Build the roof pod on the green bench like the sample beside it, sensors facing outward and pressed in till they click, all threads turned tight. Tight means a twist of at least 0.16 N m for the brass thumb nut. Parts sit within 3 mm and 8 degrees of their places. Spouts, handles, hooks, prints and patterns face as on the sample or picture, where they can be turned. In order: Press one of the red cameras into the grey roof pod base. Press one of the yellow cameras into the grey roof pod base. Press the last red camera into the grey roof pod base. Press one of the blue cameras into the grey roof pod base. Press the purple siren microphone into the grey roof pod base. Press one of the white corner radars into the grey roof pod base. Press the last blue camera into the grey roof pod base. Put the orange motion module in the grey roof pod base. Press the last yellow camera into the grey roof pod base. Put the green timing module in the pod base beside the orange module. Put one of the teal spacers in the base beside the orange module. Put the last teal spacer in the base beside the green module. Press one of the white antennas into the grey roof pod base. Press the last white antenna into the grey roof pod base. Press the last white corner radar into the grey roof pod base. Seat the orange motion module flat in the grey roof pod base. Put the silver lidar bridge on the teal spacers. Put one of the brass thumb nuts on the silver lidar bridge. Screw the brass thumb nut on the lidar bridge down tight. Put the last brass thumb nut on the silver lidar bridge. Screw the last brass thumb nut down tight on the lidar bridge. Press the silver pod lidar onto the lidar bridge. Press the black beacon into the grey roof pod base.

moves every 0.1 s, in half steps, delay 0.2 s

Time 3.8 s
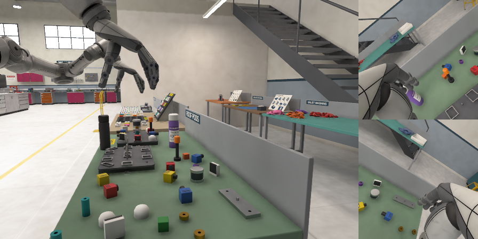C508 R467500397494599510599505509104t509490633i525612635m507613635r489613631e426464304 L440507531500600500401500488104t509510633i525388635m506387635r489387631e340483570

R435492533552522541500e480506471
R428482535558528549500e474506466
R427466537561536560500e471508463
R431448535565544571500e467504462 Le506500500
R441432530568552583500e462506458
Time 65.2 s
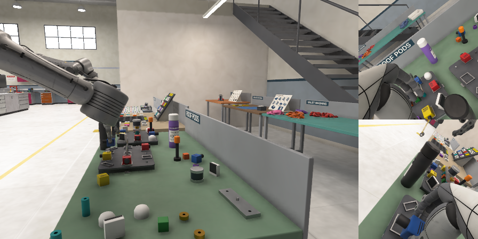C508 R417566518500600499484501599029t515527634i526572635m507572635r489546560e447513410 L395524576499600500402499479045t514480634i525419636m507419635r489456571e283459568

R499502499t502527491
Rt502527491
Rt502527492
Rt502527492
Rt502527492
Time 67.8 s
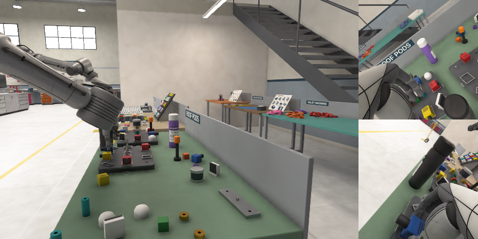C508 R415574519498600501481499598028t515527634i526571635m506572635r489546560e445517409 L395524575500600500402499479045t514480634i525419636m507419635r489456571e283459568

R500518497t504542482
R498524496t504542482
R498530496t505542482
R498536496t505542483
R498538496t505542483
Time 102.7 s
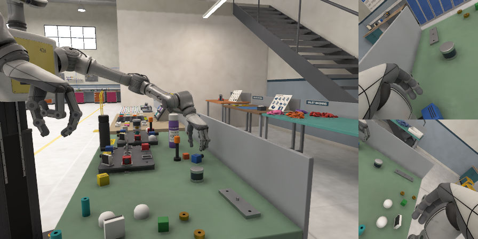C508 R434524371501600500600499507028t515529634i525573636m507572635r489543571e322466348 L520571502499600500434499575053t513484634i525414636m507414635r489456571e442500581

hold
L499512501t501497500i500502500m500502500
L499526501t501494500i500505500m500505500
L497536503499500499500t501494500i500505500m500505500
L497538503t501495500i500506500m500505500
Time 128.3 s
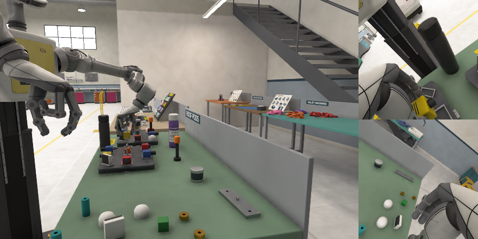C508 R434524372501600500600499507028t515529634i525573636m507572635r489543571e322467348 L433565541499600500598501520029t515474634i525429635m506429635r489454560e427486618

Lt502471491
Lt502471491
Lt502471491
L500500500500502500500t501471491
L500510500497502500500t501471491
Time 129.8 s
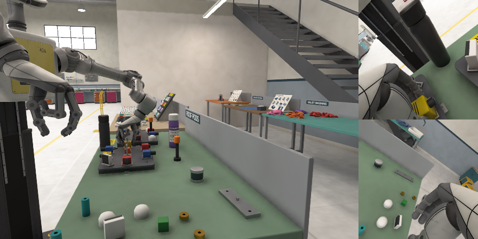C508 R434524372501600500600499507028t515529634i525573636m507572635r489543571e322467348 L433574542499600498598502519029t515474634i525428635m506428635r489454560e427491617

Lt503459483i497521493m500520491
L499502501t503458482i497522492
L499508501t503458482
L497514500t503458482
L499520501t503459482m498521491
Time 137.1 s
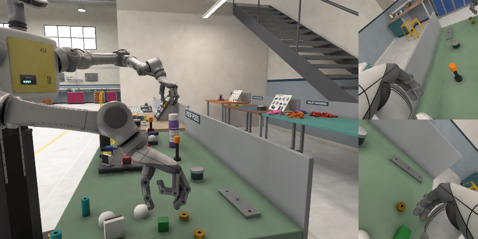C508 R490572380501599488599500511046t514520634i525582636m507582635r489543571e378506376 L486524561500600500419500559045t514480634i526419636m507418636r489457571e405455639

L497498497
R499498499 L496498496
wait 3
R496512499t500503500i500496500m500496500
R494528497t501504500i500494500m500495500
R494540497t501504500i500494500m500495500
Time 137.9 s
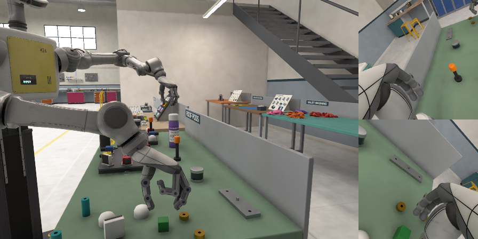C508 R491572380501599488599500511046t514520634i525582636m507582635r489543571e378506377 L486524560500600500419500559045t514480634i526419636m507418636r489457571e406456639

R497540497t501504500i500494500m500495500
R499530499i500494500m500495500e512508516
R497518500t500503500i500494499m500495500
R497506500t500503500i500494499m500495500
Rt501503500i500495500m500495500
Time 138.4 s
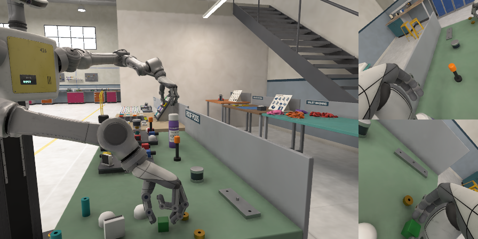C508 R490581379501599488599500511032t514525634i525573636m507574635r489543571e379510380 L486524560500600500419500559045t514480634i526419636m507418636r489457571e406455639

Rt501504500i500496500m500495500
Rt500499500i500501500m500495500
Rt500502500i500499500m499499500
Rt501507498i500497499m499498498r500500499
Rt501512498i499494499m499497498r500500497
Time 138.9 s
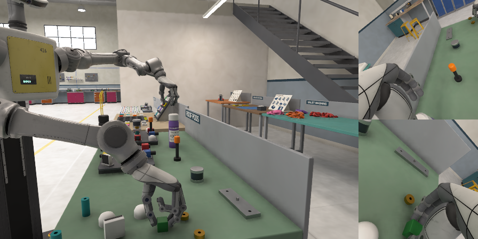C508 R490582379501599488599500511024t515527634i526567635m507567636r489543571e379510380 L486524560500600500419500559045t514480634i526419636m507418636r489457571e406455639

Rt501512497i499494498m500495497
Rt501511497m500494498r500500497
Rt501511497i499493498r500500497
Rt501511497r500500497
Rt500512497r500500497
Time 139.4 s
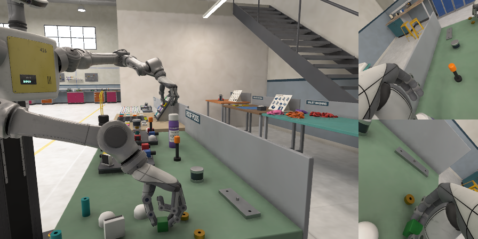C508 R490582379501599488599500511022t515529634i525566635m507567635r489544567e379510380 L486524560500600500419500559045t514480634i526419636m507418636r489457571e406455639

R497496500t500512498r500501497
R496486502t500512498r500501497
R495472509t500512497
R486458531t500512497r500501498
R476450554t500512497
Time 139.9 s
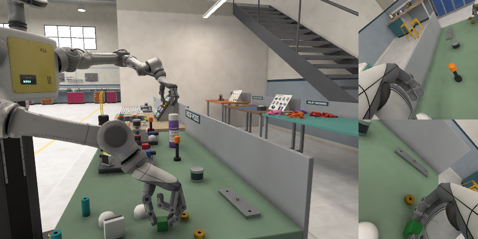C508 R490580380501599488599500511022t515529634i525566635m507567635r489545562e378510379 L486524560500600500419500559045t514480634i526419636m507418636r489457571e406455639

R467452573t500512497r500501499
R462460587501498501500t500512497r500501499
R462470597t500512497
R460480599501498501500t500512497
R460484599500498500500t500512497e499516510
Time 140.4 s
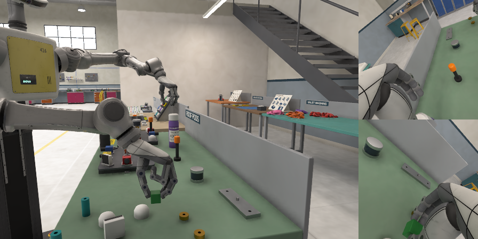C508 R484570395502599488599500512022t515529634i525566635m507567635r489546561e373510375 L486524560500600500419500559045t514480634i526419636m507418636r489457571e406455639

R459482600500496500500t500512497
R459482600t500512497
R460482599501498501500t500512497
R460482599501498501500t500512497
R460482599t500512497
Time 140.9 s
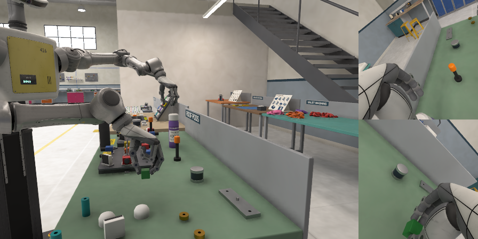C508 R473564424502599487599499514022t515529634i525566635m507567635r489546560e372516379 L486524560500600500419500559045t514480634i526419636m507418636r489457571e406456639

R459482597501498501500t500512497
R459482597500496503500t500512497e528514538
R459482597t499512497e532512542
R462480597500498500500t499512497e531516549
R460482599500498500500t499512497e531520555
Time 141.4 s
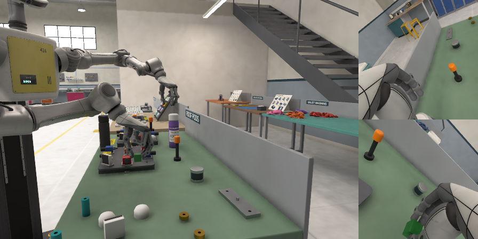C508 R462560451502599488599500516022t515529634i525566635m507567635r489546560e378522388 L486524561500600500419500559045t514480634i526419636m507418636r489457571e406455639

R460482599t499512497e533518559
R459482597500498500500t499512497e533516562
R459482597t499512497
R460482596500496500500t499512497
R462488597t499512497
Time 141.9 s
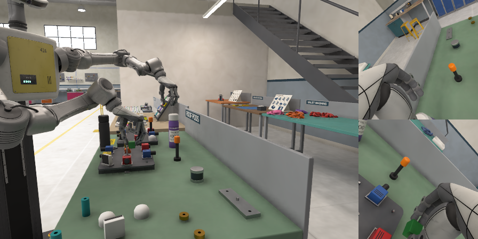C508 R451555478503599488598500517022t515529634i525566635m507567635r489546560e386527405 L486524561500600500419500559045t514480634i526419636m507418636r489457571e406456639

R461506594501498501500t499512497
R465526584501498501500t499512497e509518567
R475552555t499512497e495520541
R485570529t499512497e483524519
R491560510t499512497
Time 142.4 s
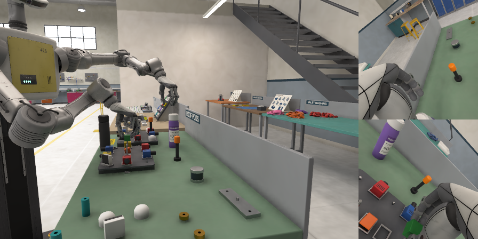C508 R443556501502599488598500519022t515529634i525566635m507567635r489546560e390531421 L486524561500600500419500559045t514480634i526419636m507418636r489457571e406456639

R495536503t499512497m500495498
R496518502t499512497
Rt499512497
R499498499t498512497
Rt498512497
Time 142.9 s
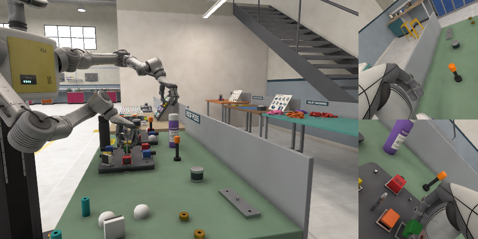C508 R441569505502599488598500519022t515529634i525566635m507567635r489546560e386535424 L486524560500600500419500559045t514480634i526419636m507418636r489457571e406456639

Rt498512497
Rt498512497
R499504499t498512497
R501516499503502500500t498512497
R501522496t498512497
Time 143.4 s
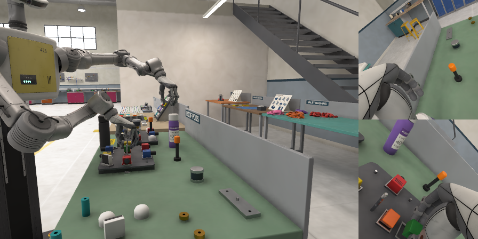C508 R441570505502599488598500519022t515529634i525566635m507567635r489546560e386536423 L486524561500600500419500559045t514480634i526419636m507418636r489457571e406456639

R498518496t498512497
R499514499t498512497
R497514500t498512497
R499510499t498512497
Rt498512497
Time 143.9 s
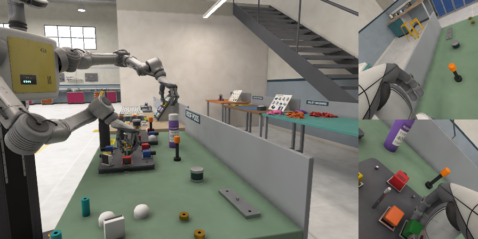C508 R441574505502599490598500519022t515529634i525566635m507567635r489546560e384537423 L486524560500600500419500559045t514480634i526419636m507418636r489457571e406456639

Rt498512497
Rt498512497m500496499
Rt498512497
Rt499506499i500497499m500498499
Rt500499500i500499500m500500499
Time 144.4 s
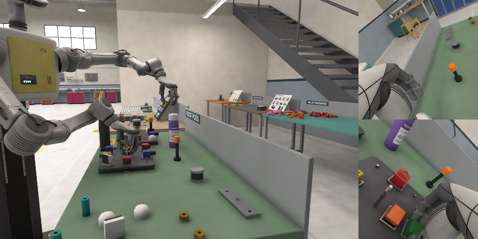C508 R441575505502599490598500519022t515529634i525566635m507567636r489546560e383538423 L486524561500600500419500559045t514480634i526419636m507418636r489457571e406456639

Ri500501500
Rm500501500
Rt500500499i500501500m500501500
Rt500499500i500502500m500502500
Rt499495500i500505500m500505500r500500501
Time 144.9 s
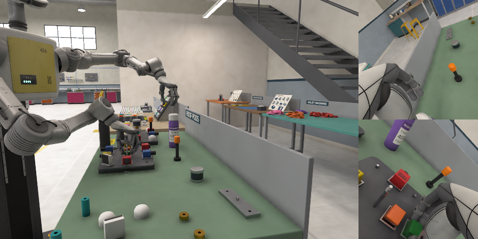C508 R441575505502599490598500519025t515527634i526568636m507568635r489546560e383538423 L486524561500600500419500559045t514480634i526419636m507418636r489457571e406456639

R499494499t500498500i500504500m500504500r500499502
R497482497t499496500i500507500m500507500r500498505
R497464495t499496500i500507500m500507500r500498507
R498438485500498500500t500498500i500506500r500499506e520476486
R497422468500496500500r500499505e522468469
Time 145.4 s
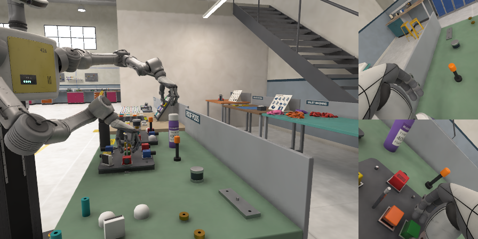C508 R441572504502599490598500519039t514522634i526576636m507577635r489544565e384537423 L486524561500600500419500559045t514480634i526419636m507418636r489457571e406456639

R495424442501494501500t500501500e511468446
R494438420501490501500t500501500r500500502
R492468401501488501500
R492494391503488500500r500500501
R492508386504488501500e440476390
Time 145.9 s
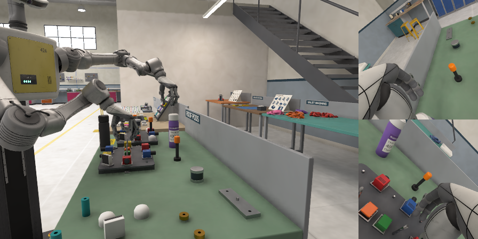C508 R441556488503600491597500526041t514522634i526579636m507579635r489544571e384529406 L486524560500600500419500559045t514480634i526419636m507418636r489457571e406456639

R492510386503486503500e437466393
R492512389501486501500e432462402
R492512389503488500500e428458409
R491512387504488501500
R491510387503488503500
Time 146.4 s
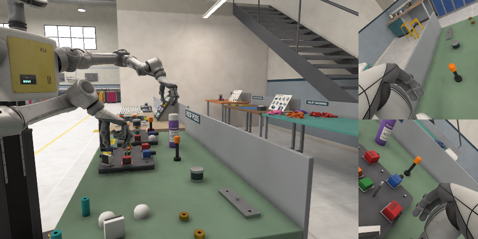C508 R439558461503600494593500537041t514522634i526579636m507579635r489543571e370523383 L486524560500600500419500559045t514480634i526419636m507418636r489457571e406456639

R494510387503488503500
R494512387504488501500
R494512387503486500500
R492512389501486501500
R492510389503488503500
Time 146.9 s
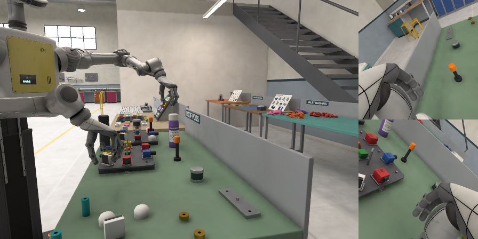C508 R438562431502600497588500548041t514522634i526579636m507579635r489543571e351508362 L486524560500600500419500559045t514480634i526419636m507418636r489457571e406456639

R492510391503488503500
R493514400501488501500
R494516414501490501500
R497514441
R497512468500498500500e505482497
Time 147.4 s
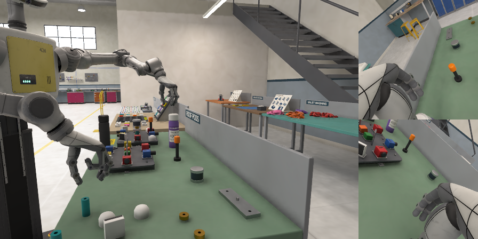C508 R436566400500600500581500559041t514522634i526579636m507579635r489543571e340488352 L486524560500600500419500559045t514480634i526419636m507418636r489457571e406456639

R498506487500498500500e506494500
R497500497e504500501
hold
hold
R497516503499500501500t500502500i500497500m500498500
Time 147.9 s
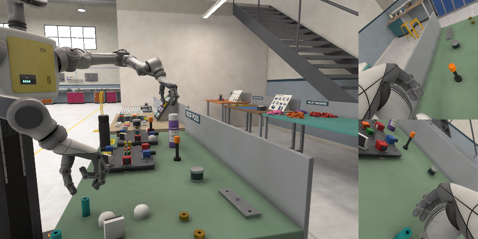C508 R436568396500600500580500560041t514522634i526579636m507579635r489543571e340486352 L486524560500600500419500559045t514480634i526419636m507418636r489457571e406455639

R496532504t501504500i500494500m500495500
R496540504t501504500i500494500
R497538503t501504500i500494500m500495500
R499532501t501503500i500494500m500495500
R497520500t500503500i500494500m500495500
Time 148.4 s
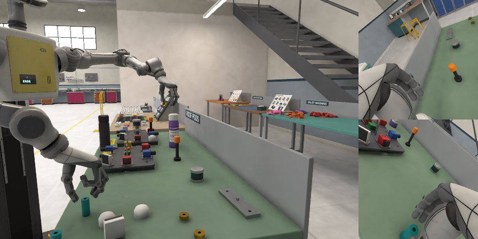C508 R436576396499600500580501560031t515526634i526572636m507574635r489543571e341491353 L486524560500600500419500559045t514480634i526419636m507418636r489457571e406455639

R497508500t500503500i500494500m500495500
Rt501503500i500494499m500495500
Rt501504500i500494499m500495500
Rt501504500i500495500m500495500
Rt501504500i500496500m500495500
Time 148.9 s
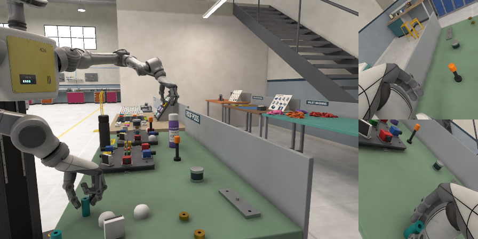C508 R436579396499600500580501560019t515530634i526563635m507567635r489543571e341493354 L486524560500600500419500559045t514480634i526419636m507418636r489457571e406455639

Rt500499500i500501500m500498500
Rt500506499i499498499m499498499r500500499
Rt501514496i498495498m499495497r500500497
Rt501513496
Rt501512497i499493498m500494498r500500497
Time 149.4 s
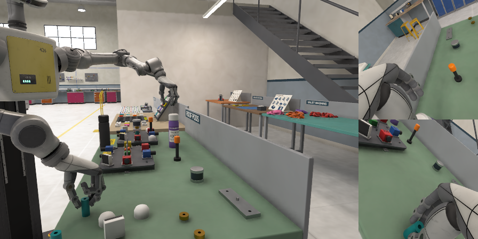C508 R436579396499600500580501560013t516533634i526561635m507563635r489543570e341493354 L486524560500600500419500559045t514480634i526419636m507418636r489457571e406455639

Rt500511498m500494498r500500497
Rt500511498r500500497
R497496500t500511497r500500497
R499486504t500512496r500501497
R499474513t500512496i498495498r500501497
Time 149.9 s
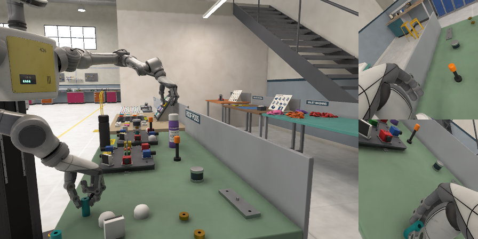C508 R436579396499600500580501560012t516533634i526560635m507563635r489543565e341493354 L486524560500600500419500559045t514480634i526419636m507418636r489457571e406455639

R498464538t500512497r500501497
R498460568500498500500t500511497r500501498
R498464592t500511497i499494498
R500468605500498500500t500513496i499493498m500493497r500502499
R499472609500498500500t500515495i499492497
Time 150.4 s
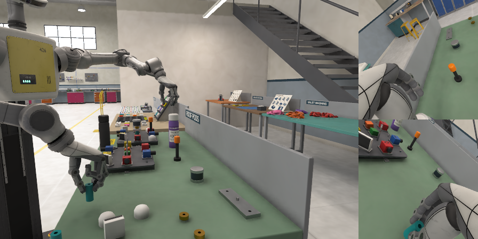C508 R436571407499600499580501560012t516534634i525561635m507563635r489545561e341493354 L486524560500600500419500559045t514480634i526419636m507418636r489457571e406455639

R501472610t500517495m499492496
R499470609500498500500t500516495i498492497
R499470609t500516495
R499472609503496500500t500516495
R499472609t500516495e566532546
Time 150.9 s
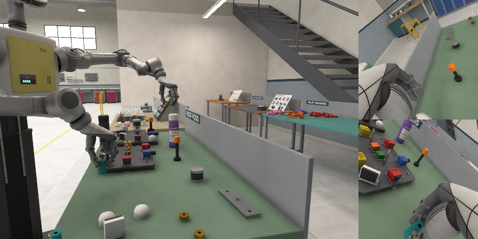C508 R436563439499600499579501562011t516534634i526560635m506563635r489547560e354506362 L486524560500600500419500559045t514480634i526419636m507418636r489457571e406455639

R499472609500498500500t500516495
R496474609500498500500t499514496m500493497
R496472609t500516495m500492497
R498472608500498500500t499516495
R499472609500496500500t499516495
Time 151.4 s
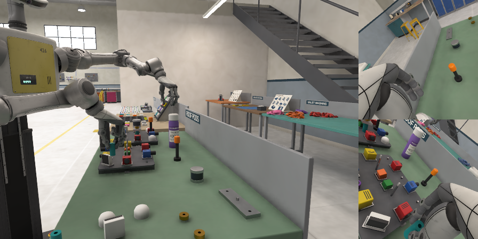C508 R436556466499600500578501563011t516534634i526560635m506563635r489547560e368513374 L486524560500600500419500559045t514480634i526419636m507418636r489457571e406456639

R499472609t499516495
R499478609501498499500t498511497i499494498m500495497
R498484608501498499500t498511497
R498490608t498511497e554506596
R498496608500498500500t498511497e548502596
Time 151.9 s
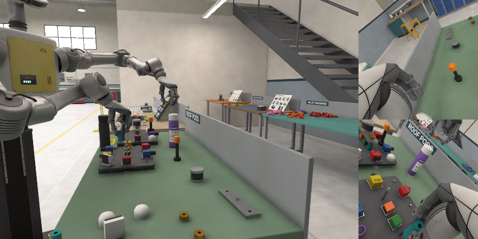C508 R436550499499600500576501565012t516534634i526560635m507563635r489547560e390520401 L486524561500600500419499559045t514480634i526419636m507418636r489457571e406456639

R499500603t498512497m500494498e539504594
R498502592501498499500t498514496i498493498
R497506564t499516495i498492497m500493497
R496508534t499516495m500492497
R498506511t498513496i498493497m500493497
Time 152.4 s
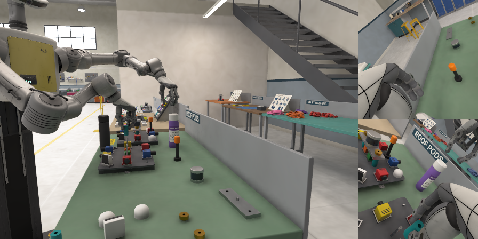C508 R436550524499600499575502566012t516534634i526560636m507563635r489547560e399520421 L486524561500600500419500559045t514480634i526419636m507418636r489457571e406456639

Rt498511497i498495498m499494498
Rt498511497
R499498499t498511497i499494498
Rt498511497
R497504497503500497500t497511497
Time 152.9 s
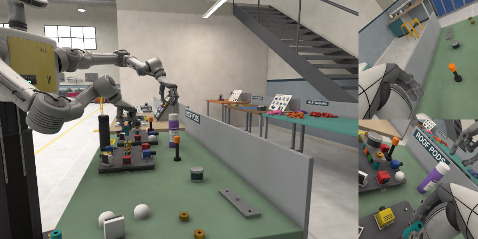C508 R436552526499600500575501566012t516534634i525560635m506563636r489547560e399521425 L486524560500600500419500559045t514480634i526419636m507418636r489457571e406456639

R494510495504500496500t497511497
R494512495t497511497
R497514497501500499500t497511497
R499514499t497511497
R497514500t497511497
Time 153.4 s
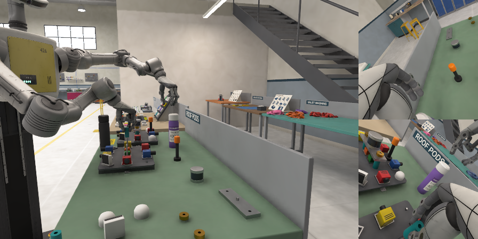C508 R436554526501600502575498566012t516534634i526560635m506563636r489547560e397523424 L486524560500600500419500559045t514480634i526419636m507418636r489457571e406456639

R497516500t497511497
R497516500t497511497
R497518497t497511497
R497524497t497511497
R499534499t496511496
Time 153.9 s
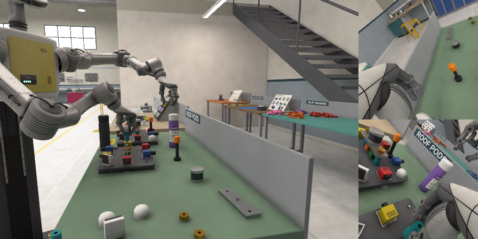C508 R436559526501600502575498566012t516534634i526560635m506563636r489547560e395526424 L486524561500600500419500559045t514480634i526419636m507418636r489457571e406456639

R497540500t496511496
R499544499t496511497
R497542497t496511497
R497528497t496511497
R499512499t496511497
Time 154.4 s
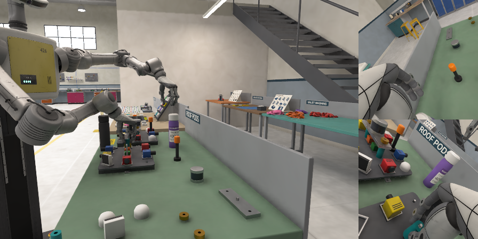C508 R436569526501600501575498566012t516533634i526560635m506562636r489547560e392530424 L486524561500600500419500559045t514480634i526419636m507418636r489457571e406456639

Rt496511497
Rt496511497
Rt496511497
Rt496511497
Rt497509498i499496499m500496498
Rt499503499i500499499m500499499
Rt500499500i500501500m500501500
hold
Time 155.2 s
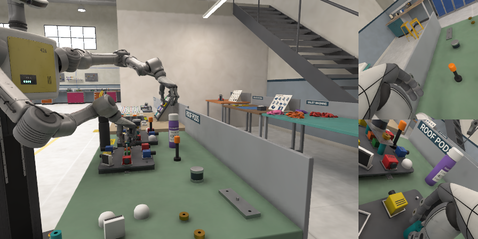C508 R436572526501600502575498566012t516533634i526560636m506563636r489547560e390532424 L486524561500600500419500559045t514480634i526419636m507418636r489457571e406456639

Ri500501500m500501500
Rt500499500i500501500m500501500
Rt500497500i500503500m500503500
Rt500499500r500499502
R499488499t500497500i500505500m500505500
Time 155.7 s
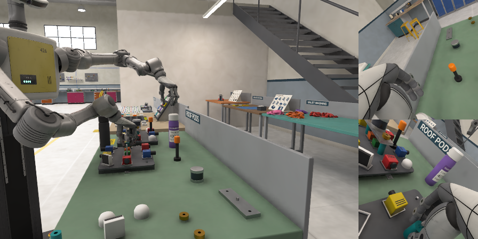C508 R436572526501600502575498566016t515531634i526562635m506564636r489547560e390532424 L486524561500600500419500559045t514480634i526419636m507418636r489457571e406456639

R497476497t499495500i500510500m500507500r500498505e514484496
R498452490t499492500i500512500m500510500r500498507
R499428483t499492500i500511500m500509500r500498507
R498430458t499495500r500499505
R497450425t500499500
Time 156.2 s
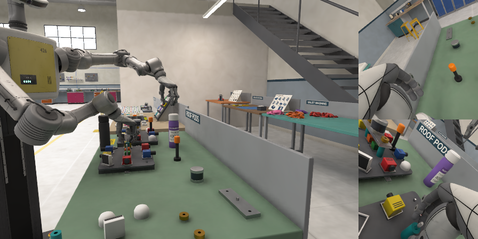C508 R436565525501600502575498566035t514524634i526575635m506575636r489544567e393527422 L486524561500600500419500559045t514480634i526419636m507418636r489457571e406456639

R496474402t500501500
R495490391499502501500r500500501
R497498390t500501500e464478406
R497500390499502501500e458472406
R498500391e451472411
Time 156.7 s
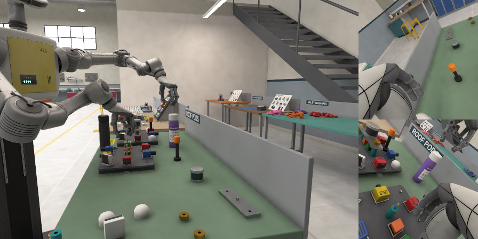C508 R436556503501600502576498565041t514522634i526579635m506579636r489543571e387522400 L486524560500600500419500559045t514480634i526419636m507418636r489457571e406456639

R498502391500502500500e447470415
R497506390
R497506390499502501500
R495508391499502501500
R498508391
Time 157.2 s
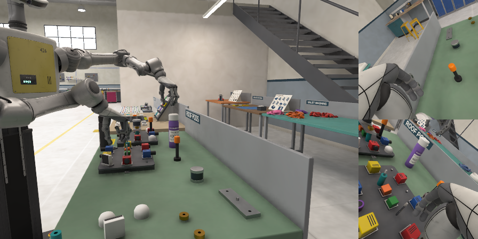C508 R436557473501600501577498564041t514522634i526579635m506579636r489543571e372514377 L486524561500600500419500559045t514480634i526419636m507418636r489457571e406456639

R498508391
R498506391499502501500
R497506390
R495508391500502500500
R497508393
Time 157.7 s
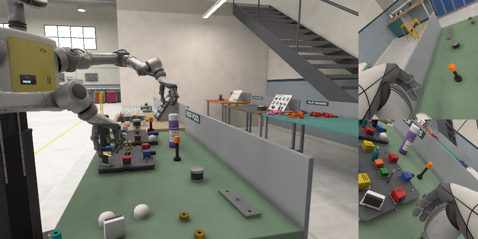C508 R436559444501600501577499563041t514522634i526579635m506579636r489543571e355501361 L486524560500600500419500559045t514480634i526419636m507418636r489457571e406456639

R498506391500502500500
R498506391e469440475
R497506393499502501500
R497506393
R497508393497502500500
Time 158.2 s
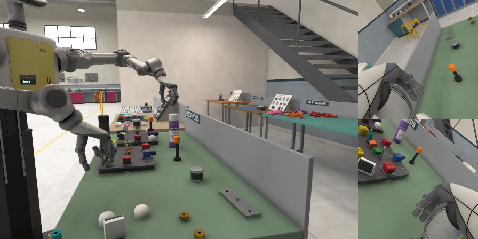C508 R436561414501600501578499562041t514522634i526579635m506579636r489543571e343486352 L486524560500600500419500559045t514480634i526419636m507418636r489457571e406456639

R498506391499502499500
R497506393500502500500
R497508393499502501500
R497508393499502501500
R497510398
